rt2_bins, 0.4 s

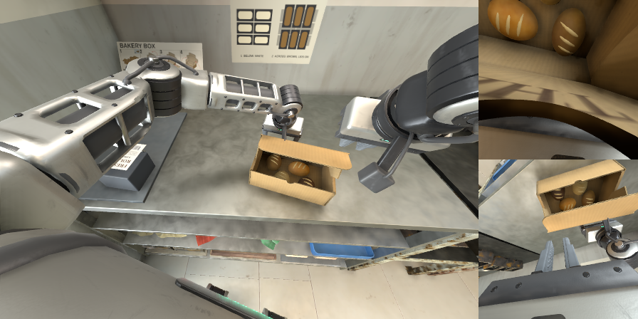R 410 -112 261, 58 -2 -82, 2 100 -1, 20. L 589 30 84, 41 -1 -91, 2 100 0, 96. Base. Head 19 49. Camera 114 25 479, 62 21 -75, 32 -95 0

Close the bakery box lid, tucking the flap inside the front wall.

0 128 190 111 128 128 128 209 128 128 128 128 129 128 32 128 128 128 128 128
